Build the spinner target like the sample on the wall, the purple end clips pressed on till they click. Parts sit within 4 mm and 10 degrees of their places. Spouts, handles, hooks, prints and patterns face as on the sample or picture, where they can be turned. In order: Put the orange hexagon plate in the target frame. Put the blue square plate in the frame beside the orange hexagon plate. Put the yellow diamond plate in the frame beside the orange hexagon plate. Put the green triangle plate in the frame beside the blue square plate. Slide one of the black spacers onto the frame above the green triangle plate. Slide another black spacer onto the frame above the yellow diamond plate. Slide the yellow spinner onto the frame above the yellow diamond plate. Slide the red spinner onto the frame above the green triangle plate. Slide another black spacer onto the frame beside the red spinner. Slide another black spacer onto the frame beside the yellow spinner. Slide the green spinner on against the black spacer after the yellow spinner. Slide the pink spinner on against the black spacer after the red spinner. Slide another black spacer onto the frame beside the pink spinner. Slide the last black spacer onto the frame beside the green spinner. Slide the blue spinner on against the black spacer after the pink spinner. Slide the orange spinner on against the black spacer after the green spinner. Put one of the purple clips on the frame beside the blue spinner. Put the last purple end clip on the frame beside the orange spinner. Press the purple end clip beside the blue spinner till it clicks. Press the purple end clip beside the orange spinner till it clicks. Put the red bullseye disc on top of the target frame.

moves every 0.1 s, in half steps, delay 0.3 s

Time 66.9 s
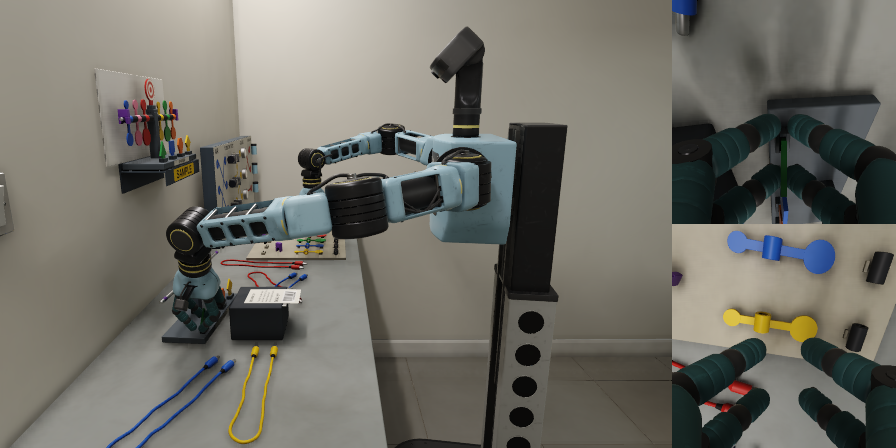C514 R478596612500600500598500518021t519482631i519518631m481518631r481482631e544528649 L428607469490594533401488506003t519510631i519490631m481493630r481507630e507541432

hold
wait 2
L502500500500500502500
hold
L504502499
L504502501
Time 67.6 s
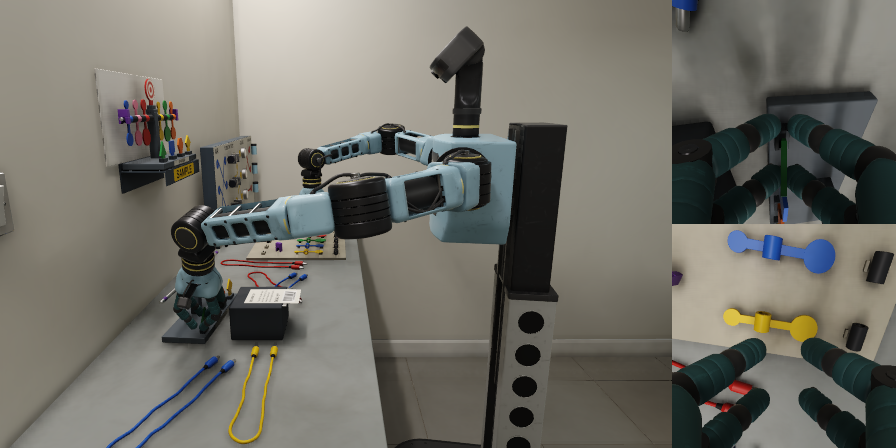C514 R478596612500600500598500518021t519482631i519518631m481518631r481482631e544528649 L428606470487594533401485505003t519510631i519490631m481493630r481507630e508540430

L504502501
hold
L504500499
L502500500501500496500
L502502498501502494500
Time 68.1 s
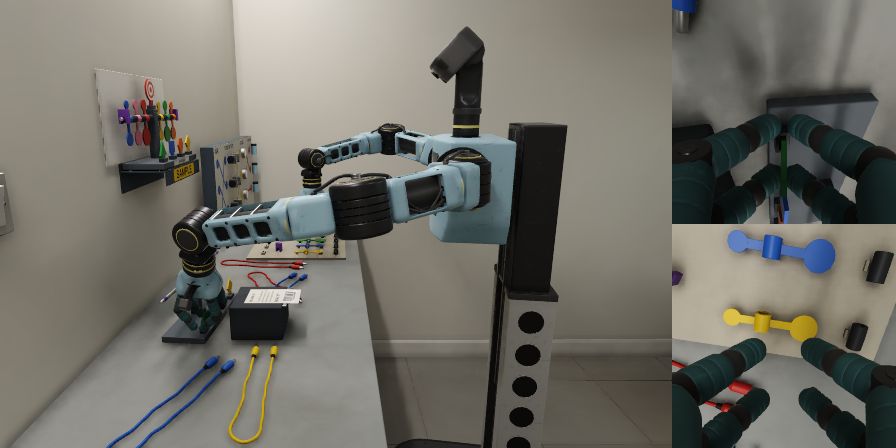C514 R478596612500600500598500518021t519482631i519518631m481518631r481482631e544528649 L429607470487593533401484505003t519510631i519490631m481493630r481507630e509541430

L500504498500502492500
L498504498496502489500
L502498500500500500500
L504500499500500502500
hold
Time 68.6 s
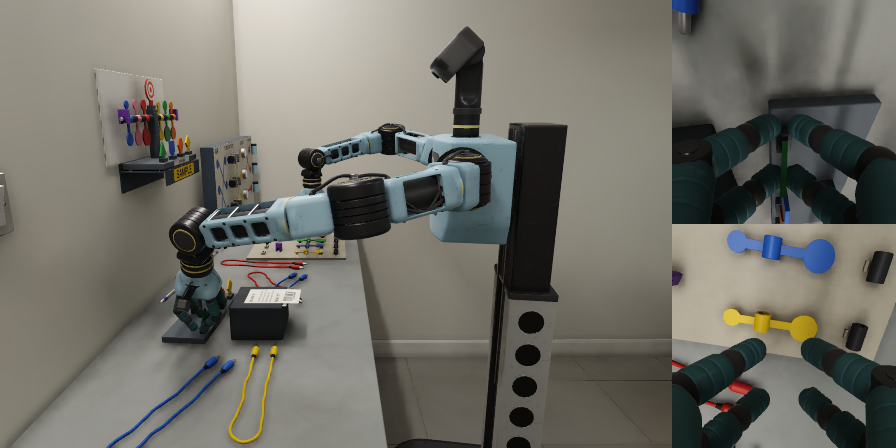C514 R478596612500600500598500518021t519482631i519518631m481518631r481482631e544528649 L429607469490594534401488506003t519510631i519490631m481493630r481507630e507541432

hold
L502500500
hold
hold
L502498500499500496500
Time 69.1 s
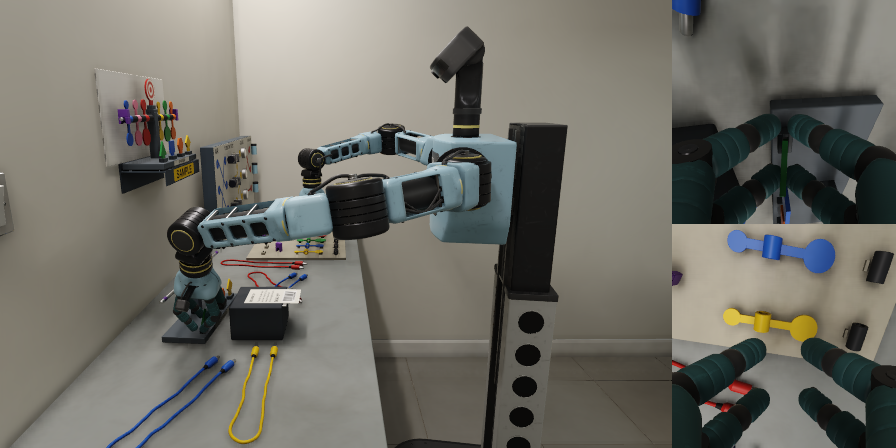C514 R478596612500600500598500518021t519482631i519518631m481518631r481482631e544528649 L429607469491594534401488506003t519510631i519490631m481493630r481507630e507541431

L502496500
L502494502498498498500
L501492506
hold
L503496503498500500500
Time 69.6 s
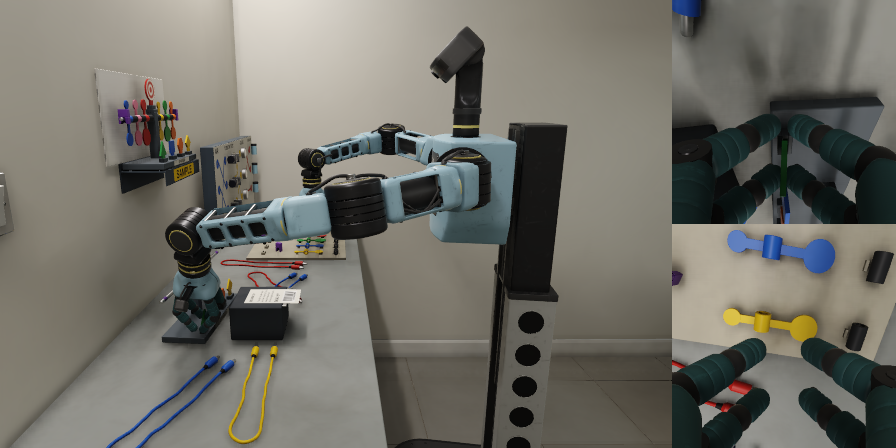C514 R478596612500600500598500518021t519482631i519518631m481518631r481482631e544528649 L429607469492594533401490506003t519510631i519490631m481493630r481507630e506541432

hold
hold
hold
L504498499
L503498497502500502500
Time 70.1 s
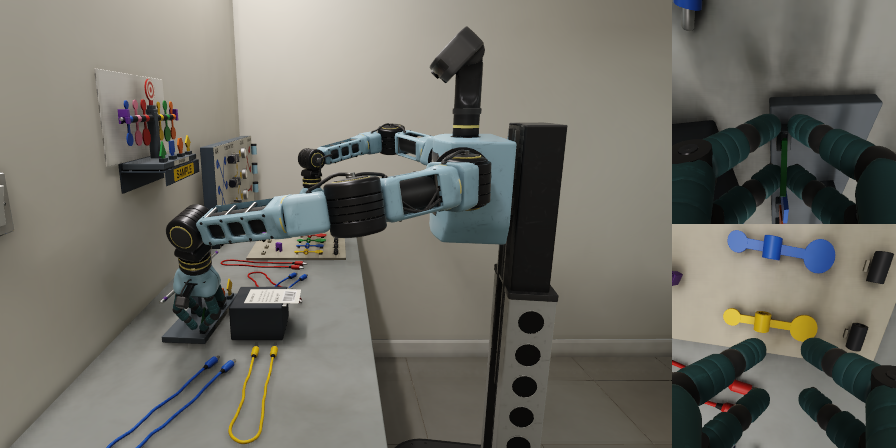C514 R478596612500600500598500518021t519482631i519518631m481518631r481482631e544528649 L429606470492595532401490505003t519510631i519490631m481493630r481507630e506540432

hold
L504500499502500502500
hold
L502502500
L502502500
hold
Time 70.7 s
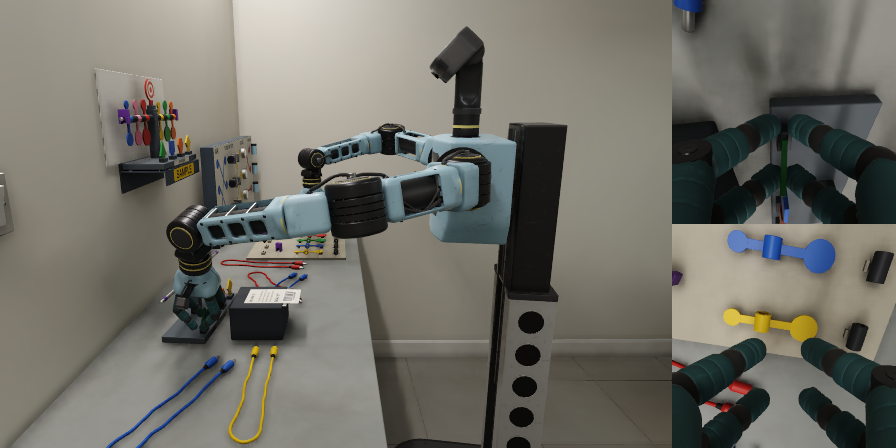C514 R478596612500600500598500518021t519482631i519518631m481518631r481482631e544528649 L429606469491594533401489505003t519510631i519490631m481493630r481507630e507541432

L504500499
L504500499500502498500
L502500498501502494500
L500502498500502490500
L496502501496502489500
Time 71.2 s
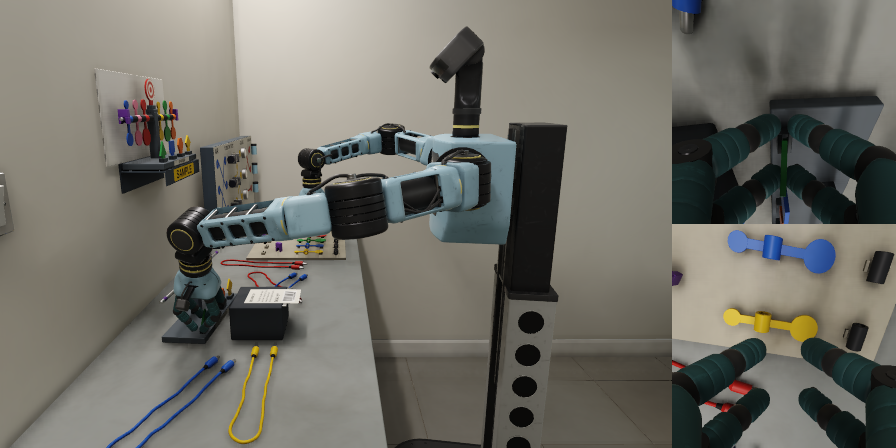C514 R478596612500600500598500518021t519482631i519518631m481518631r481482631e544528649 L429607469491594533401489506003t519510631i519490631m481493630r481507630e507541432

L497502503491502486500
L497500505487502488500
L501500506486500493500
L504500507487500499500
L503500505488500501500
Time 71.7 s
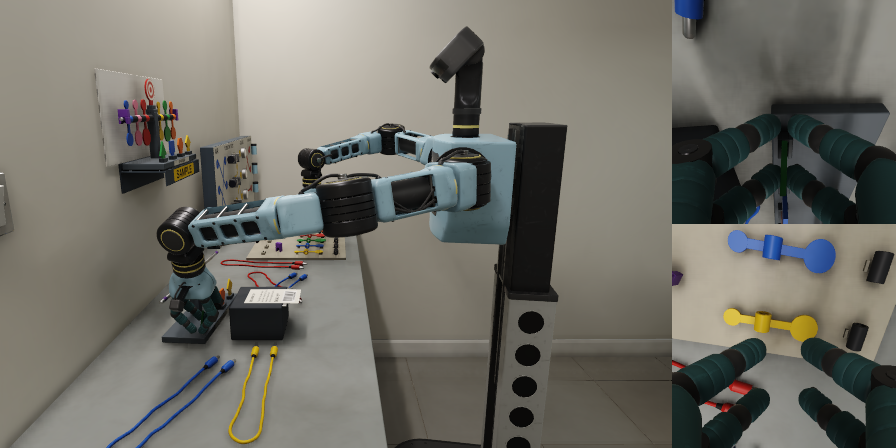C514 R478596612500600500598500518021t519482631i519518631m481518631r481482631e544528649 L428608469501596529400498507003t519510631i519490631m481493630r481507630e502541439

L503500503490500502500
L503500503
L502500502496500501500
hold
hold
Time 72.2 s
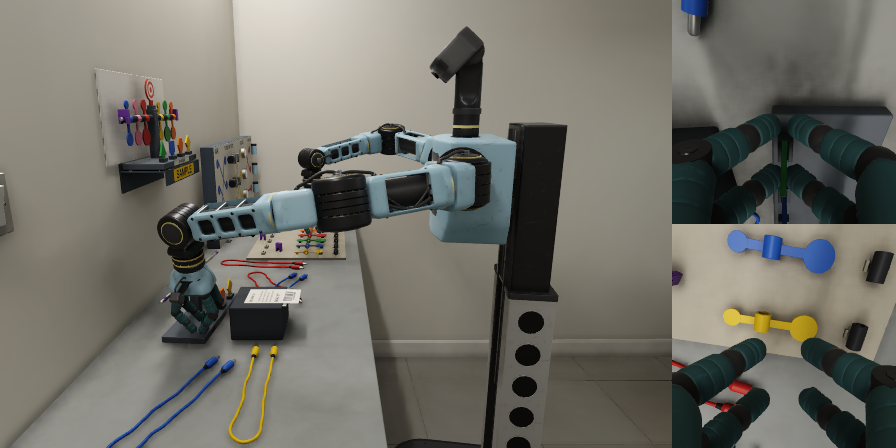C514 R478596612500600500598500518021t519482631i519518631m481518631r481482631e544528649 L428608470501598521400499507003t519510631i519490631m481493630r481507630e501540441

Lt500504500i500496500m500493500r500507500
Lm500491499r500509499
Lm500492498r500508498
Lm500493500r500507500
Lm500499501r500501501
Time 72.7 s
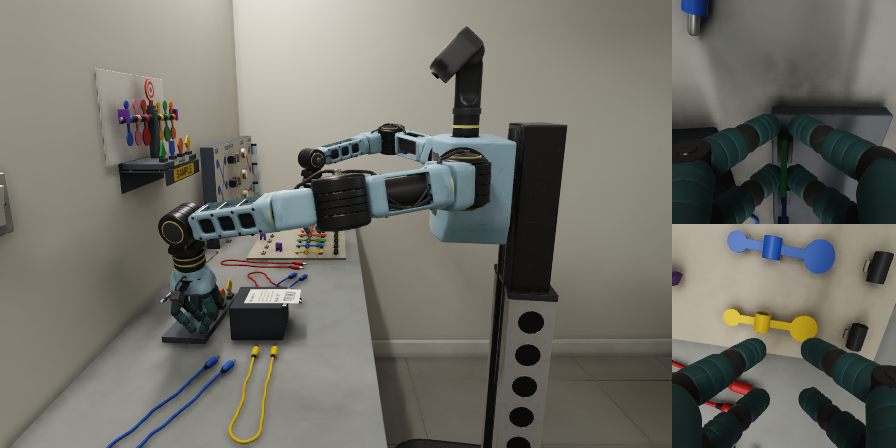C514 R478596612500600500598500518021t519482631i519518631m481518631r481482631e544528649 L428608470501598520400500507009t519513631i519488631m481489630r481511630e501540441

Lm500501502r500499502
hold
Lm500502501r500498501
hold
hold
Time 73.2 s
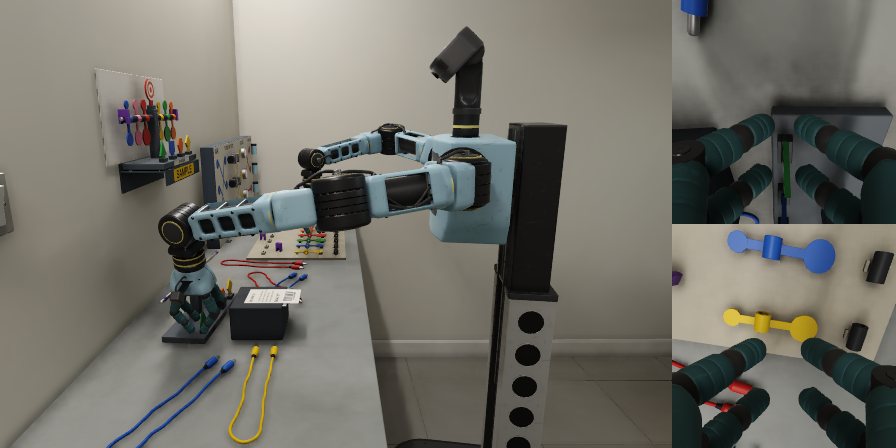C514 R478596612500600500598500518021t519482631i519518631m481518631r481482631e544528649 L428608470501598520400500507011t519514631i519486631m481485631r481515630e501540441

hold
L504496501501500504500
L504492501502500508500
L508484498501500514500
L509476496502500520500
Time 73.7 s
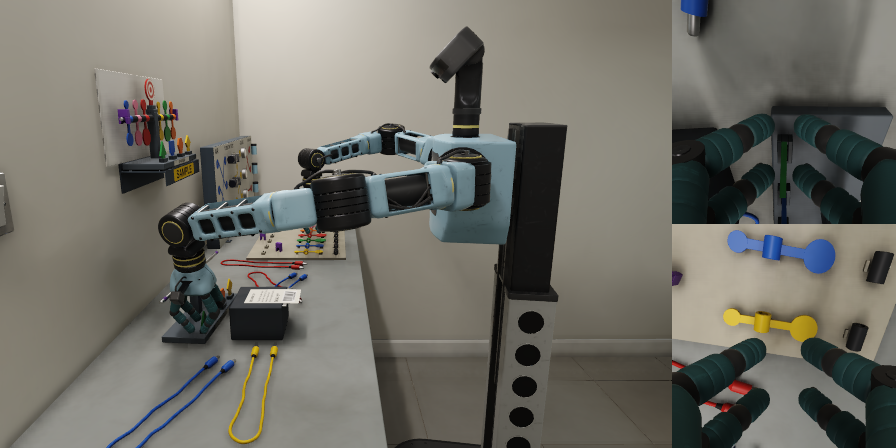C514 R478596612500600500598500518021t519482631i519518631m481518631r481482631e544528649 L428608470501598521400499507011t519514631i519486631m481486631r481514631e501540440

L519464494503500522500
L527454492502500520500
L539448492
L550446495
L561452516498498498500
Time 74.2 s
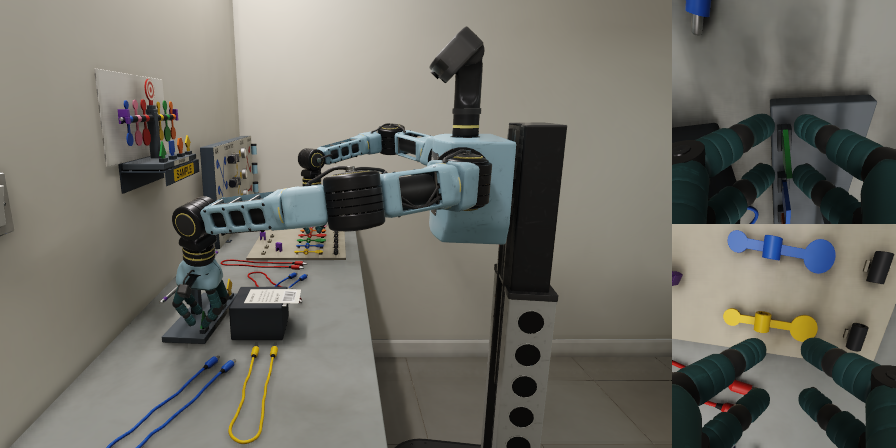C514 R478596612500600500598500518021t519482631i519518631m481518631r481482631e544528649 L430603469487597521401485507011t519514631i519486631m481486631r481514631e508537430

L566460541497496495500
L569468571494492491500
L569472594494490491500
L570476606492490491500e473478528
L569478610492490491500e465476538
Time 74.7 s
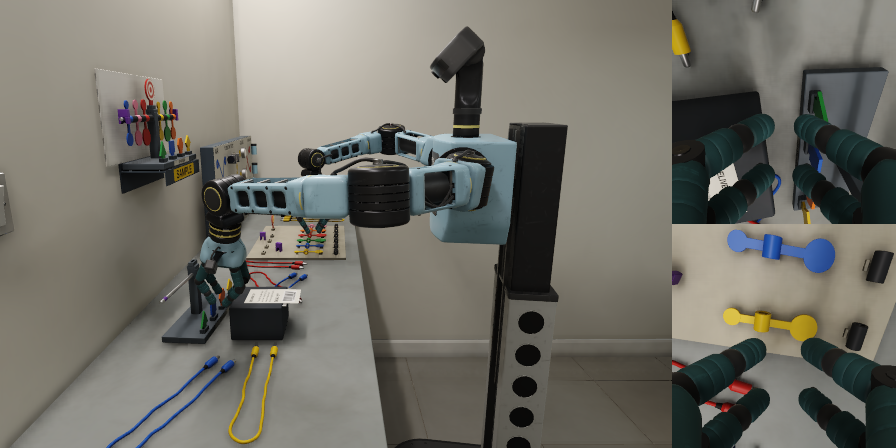C514 R478596612500600500598500518021t519482631i519518631m481518631r481482631e544528649 L442593475486597519401485505011t519514631i519486631m481486631r481514631e515534423

L569482612492490490500e459476548
L570486614492490491500e455480557
L571494612492490491500e454482563
L571500612492488491500e454482571
L571508610494488491500
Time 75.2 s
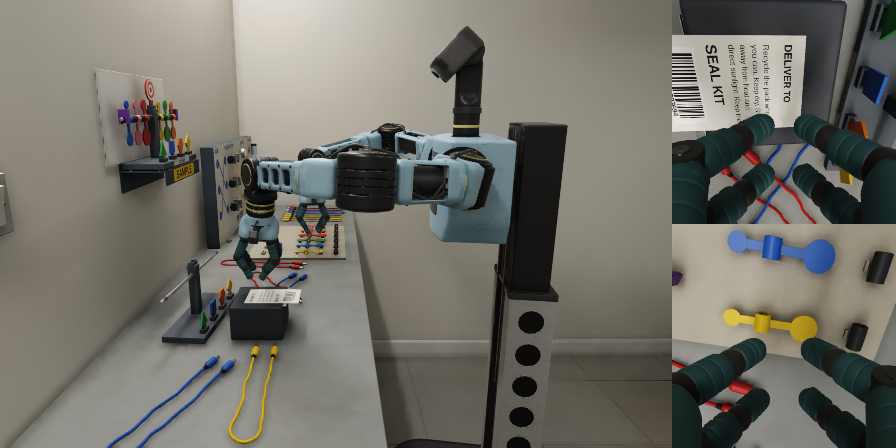C514 R478596612500600500598500518021t519482631i519518631m481518631r481482631e544528649 L457588499490599512400491497011t519514631i519486631m481486631r481514631e508529431

L569514610494488491500
L568520608494490491500
L568524608492490491500
L565524605492490493500
L562522597495490495500
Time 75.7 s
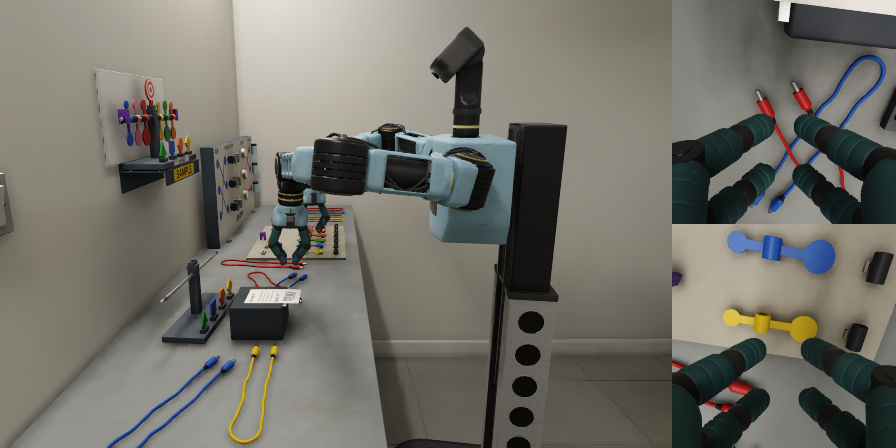C514 R478596613500600500598500518021t519482631i519518631m481518631r481482631e544528649 L472590523496600505401496489011t519514631i519486631m481486631r481514631e498526448

L549516575497492495500
L534512552
L518506527500498498500
hold
L504500499
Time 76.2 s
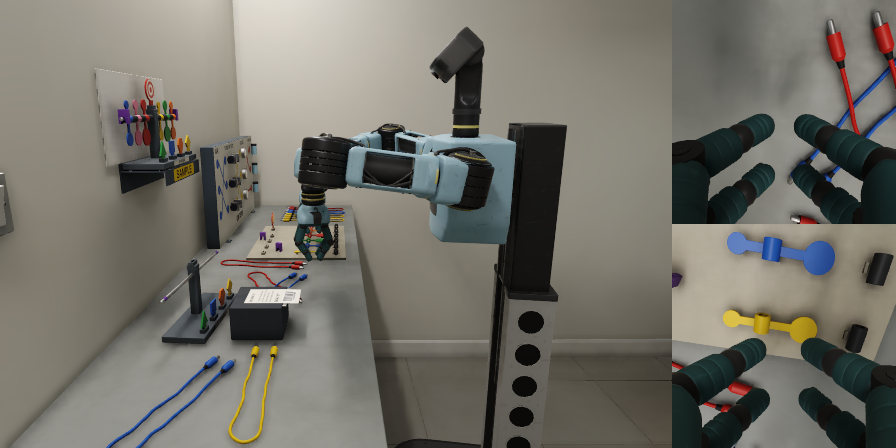C514 R478596613500600500598500518021t519482631i519518631m481518631r481482631e544528649 L484595543500600500402500482011t519514631i519486631m481486631r481514631e493527468

hold
hold
L502498498
hold
L501498496
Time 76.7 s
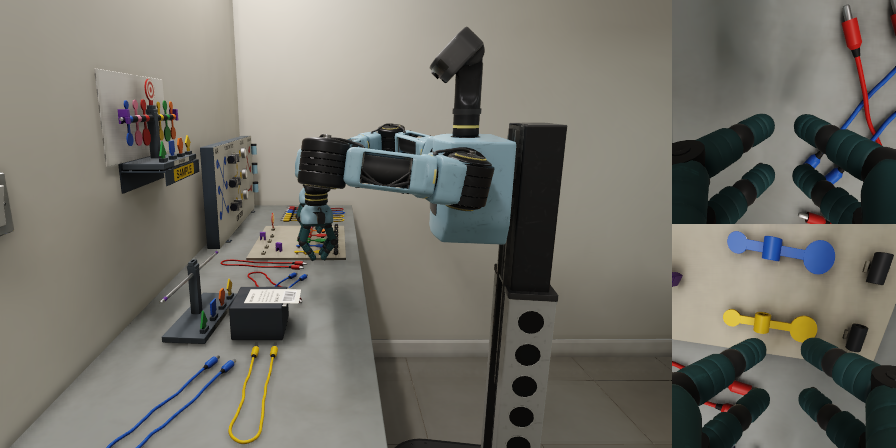C514 R478596613500600500598500518021t519482631i519518631m481518631r481482631e544528649 L485595545500600500402500482011t519514631i519486631m481486631r481514631e493528470

hold
hold
hold
hold
B500499499
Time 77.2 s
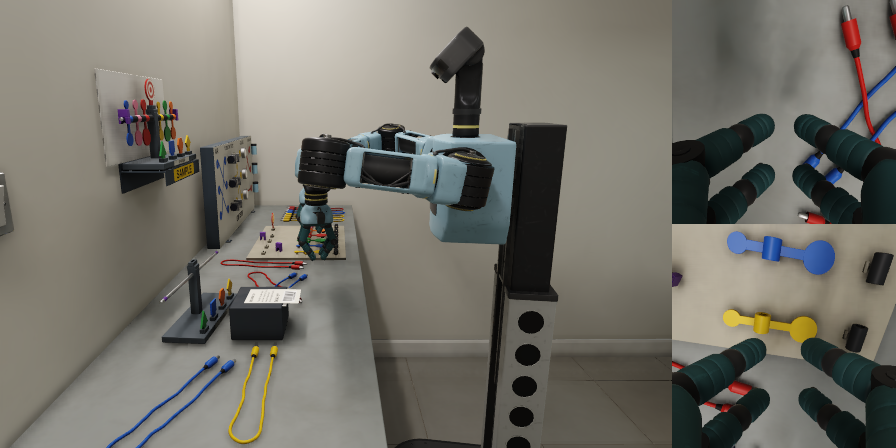C514 R478596613500600500598500518021t519482631i519518631m481518631r481482631e544528649 L485595544500600500402500482011t519514631i519486631m481486631r481514631e493528469

B501493495
B503481488
B505467480
B507456473
B508449469
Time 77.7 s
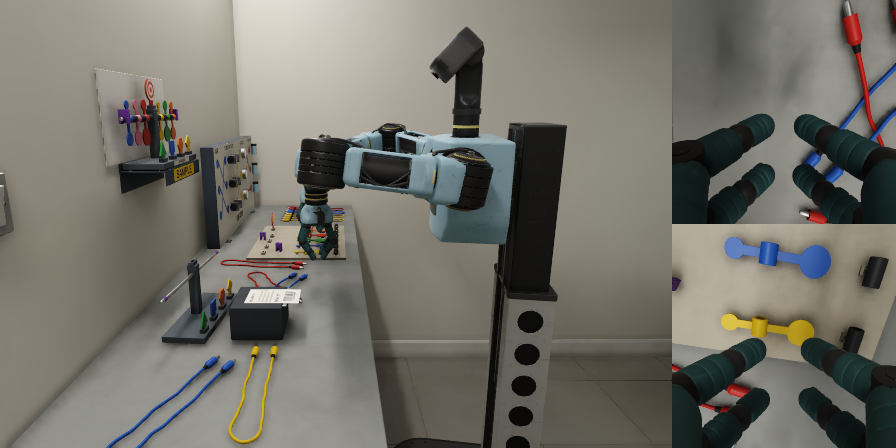C514 R479595616500600501599500516021t519482631i519518631m481518631r481482631e546528653 L485595548501600501401501484011t519514631i519486631m481486631r481514631e492528474

B508447467
L502498498 B507449468
B506455472
B505465478
B504477486
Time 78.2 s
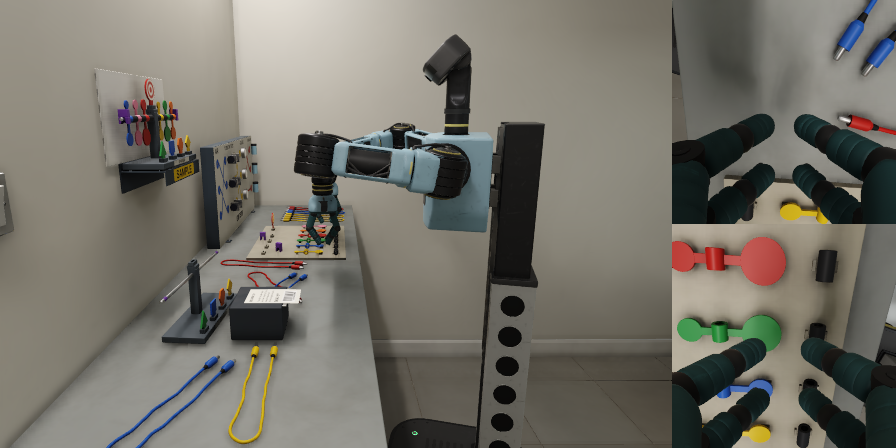C514 R491596657500600500600500505021t519482631i519518631m481518631r481482631e562528684 L489595588501600499400500495011t519514631i519486631m481486631r481514631e487528512

B502491494
hold
hold
hold
hold
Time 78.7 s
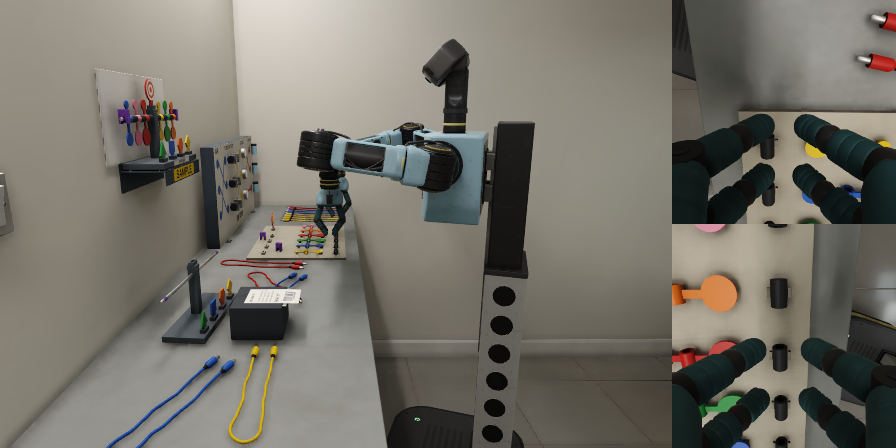C514 R497596672500600500600500500021t519482631i519518631m481518631r481482631e569528695 L492595603500600500400500500011t519514631i519486631m481486631r481514631e487528527

hold
hold
hold
hold
R501508496 L507508503t500504500i500496500m500496500r500504500
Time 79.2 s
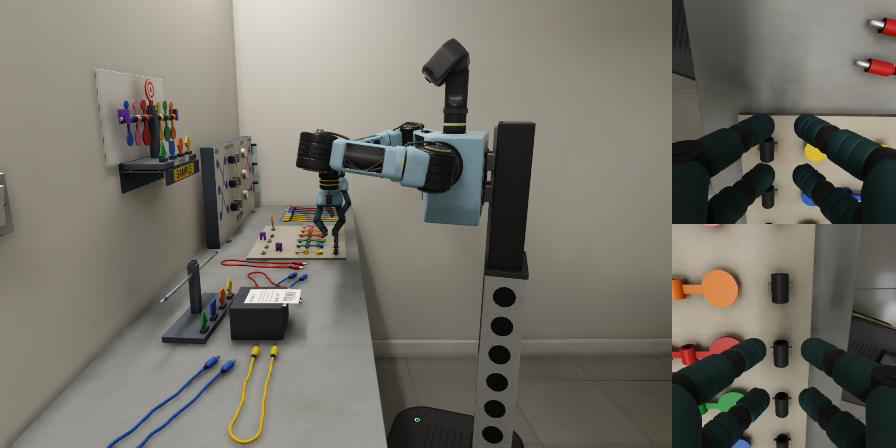C514 R497596672500600500600500500021t519482631i519518631m481518631r481482631e569528695 L492595603500600500400500500011t519514631i519486631m481486631r481514631e487528528

R502520498 L511522514
R499536496 L520540524
R497544495 L523550532i500498500
R497544495 L522548528
R499534494 L519536522502500502500
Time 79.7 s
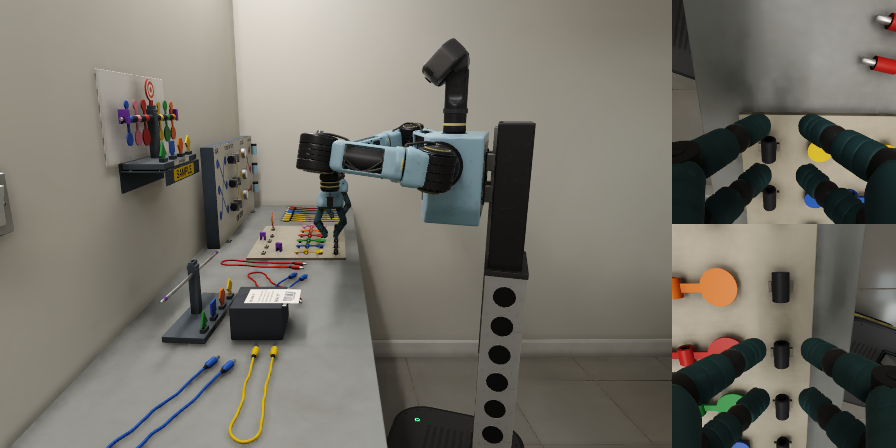C514 R497599671500600500600500500021t519482631i519518631m481518631r481482631e568529695 L493599605501600500400501500018t519517631i519483631m481483631r481517631e487529530

R501518496 L513520512
hold
hold
R502500498
hold
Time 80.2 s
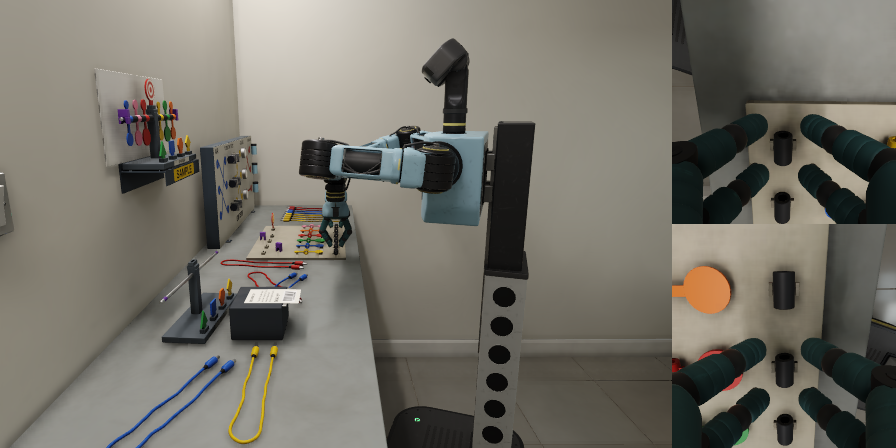C514 R496606670500600500600500500021t519482631i519518631m481518631r481482631e566531695 L497606610500600500400500500020t519518631i519482631m481482631r481518631e488533536

hold
hold
R501498496
hold
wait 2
R502502498 L500504498
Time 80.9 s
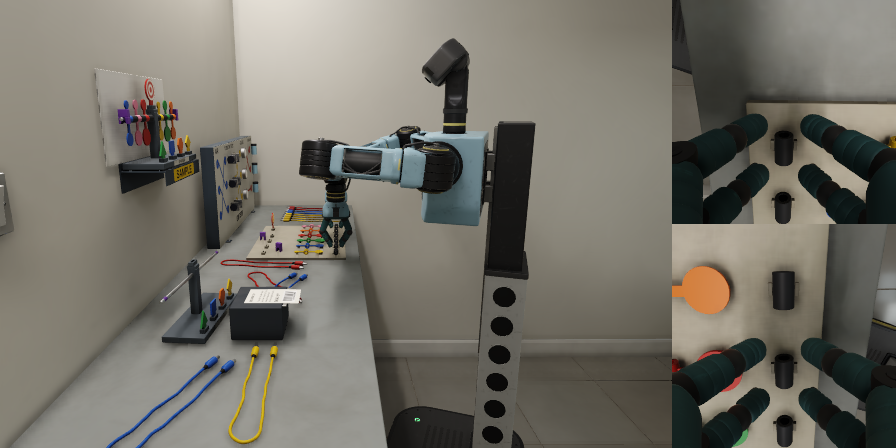C514 R496606670500600500600500500021t519482631i519518631m481518631r481482631e566531695 L497606610500600500400500500020t519518631i519482631m481482631r481518631e488533536

R501510496 L500512498
R501522496502502500500 L500524498
R501532496 L500534498
R502536498 L502536498
R502532498 L502532498500500500500
R502522500 L502522498
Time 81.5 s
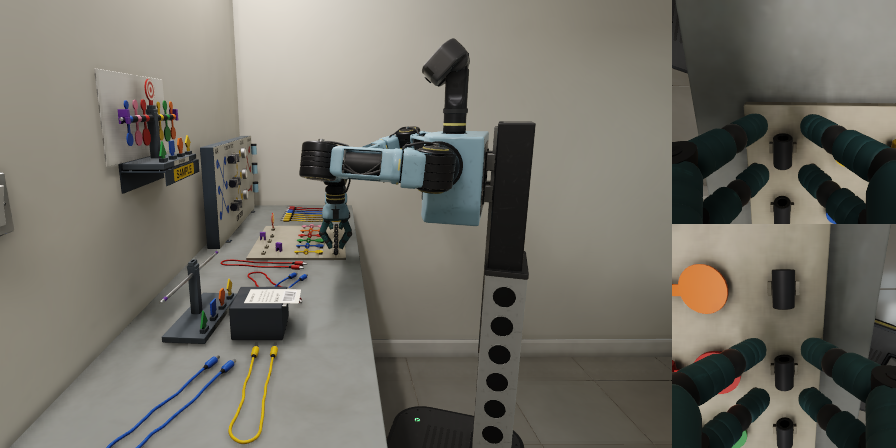C514 R496609670500600500600500500021t519482631i519518631m481518631r481482631e565533694 L496609610500600500400500500020t519518631i519482631m481482631r481518631e488535536

R502512498 L502514498
R502506498
hold
Lm500499500
hold
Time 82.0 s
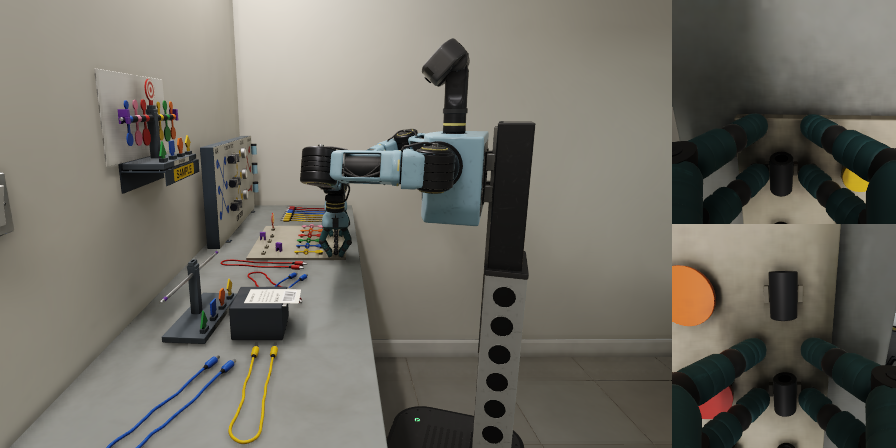C514 R496614670500600501600500500021t519482631i519518631m481518631r481482631e564534694 L496615610500600500400500500019t519518631i519482631m481483631r481518631e488537537

hold
Lm500513498r500487498
hold
Rt500501500 Lm500510499r500488498
Lm500510498r500487497
Lr500486496
hold
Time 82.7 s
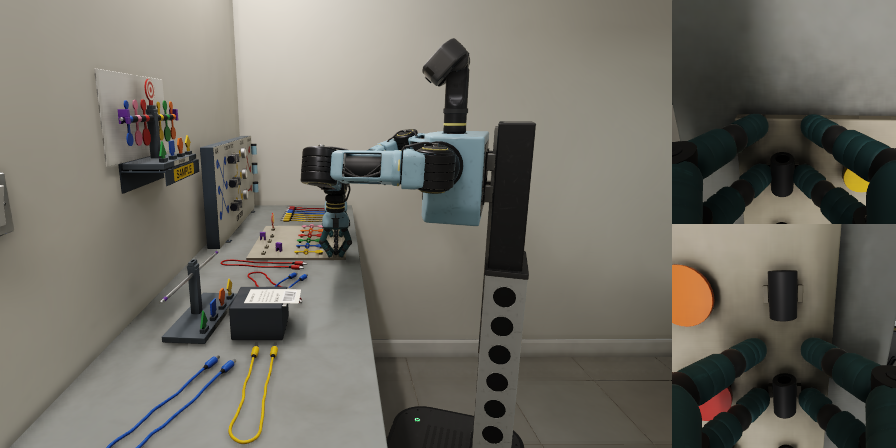C514 R496615670500600501600500500020t519482631i519518631m481518631r481482631e564535694 L496614610500600500400500500020t519518631i519482631m481485631r481513631e488537537

hold
hold
hold
Rm500487498r500513498
hold
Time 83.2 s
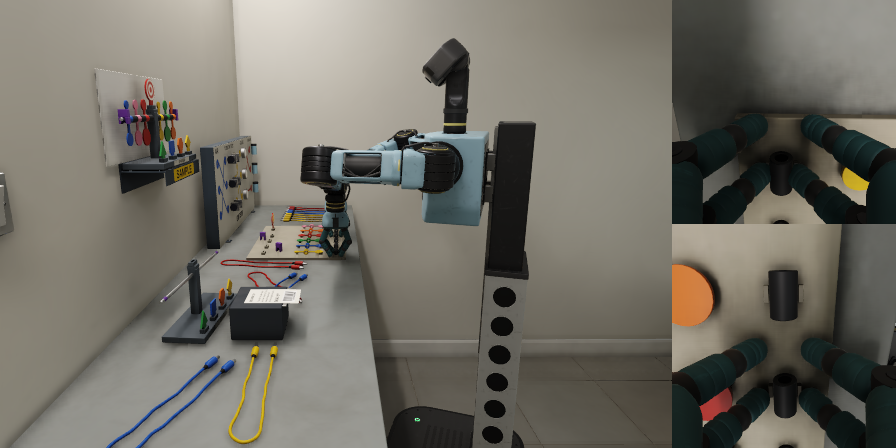C514 R496615670500600501600500500020t519482631i519518631m481518631r481482631e564535694 L496614610500600501400500500020t519518631i519482631m481484632r481510631e488537537

Rm500487498r500513498
Rm500486497r500514497
Rr500515496
Rm500485496
Rm500485495
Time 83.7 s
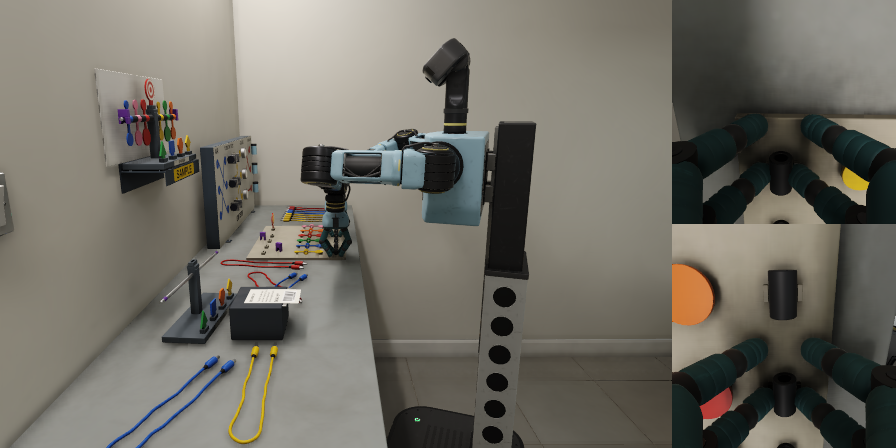C514 R496614670500600500600500500020t519483631i519518631m481514632r481487632e564534694 L496614610500600501400500500020t519518631i519482631m481484632r481510631e488537537

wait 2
R502500500 L502500498
R500492500 L502494498
R498476498500502502500 L499480494
R490460500500504502500 L495466487
R470444502501510506500 L482456465500500502500
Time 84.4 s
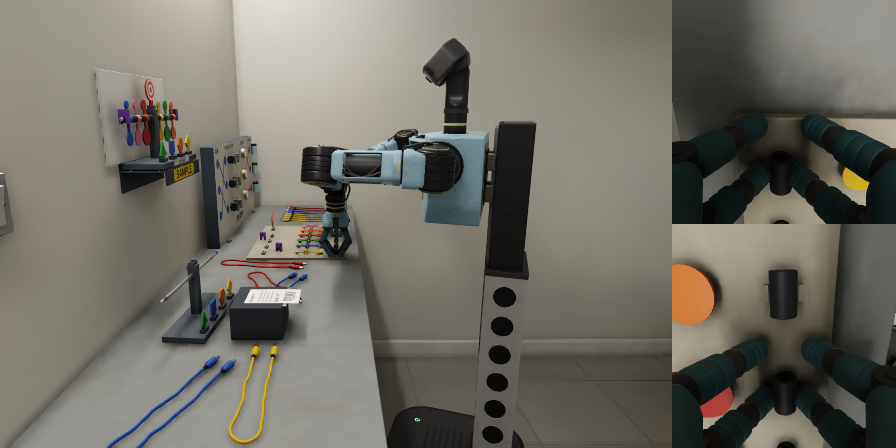C514 R496614670500600500600500500020t519483631i519518631m481514633r481487633e565534694 L496614610500600501400500500020t519518631i519482631m481484633r481510631e488537537

R444434508502518510500 L467456442499502504500
R419432513504524511500e456476475 L448464419499502506500
R399434518503530514500e443474465 L436472403499502506500
R390436522506532517500 L430478394499502506500
R390436522504534518500 L430478392499504506500
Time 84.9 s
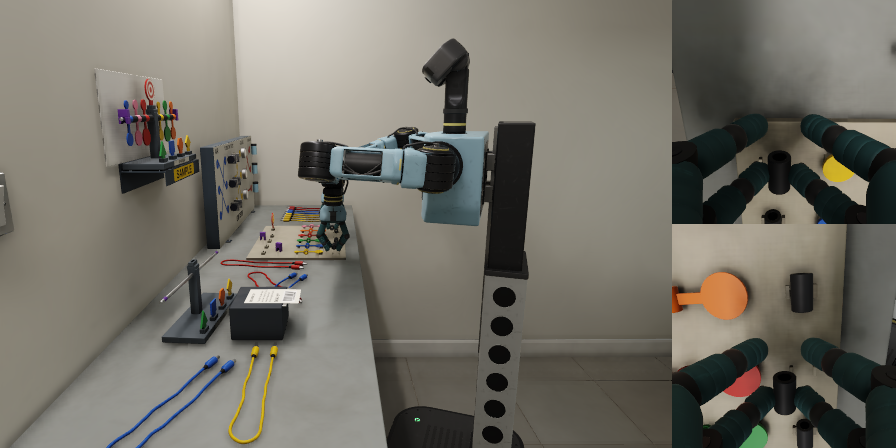C514 R489604671496600501600504492020t519483631i519518631m481514633r481487633e562531692 L492607604498600500400498500020t519518631i519482631m481483633r481510632e486532527

R394438521506534517500 L432478392500504508500
R404442519504532518500 L432478392500504508500
R423454514505524515500 L432480392500502508500e527488406
R447466509504516511500 L430480392500502508500
R470482504 L432478392500502508500
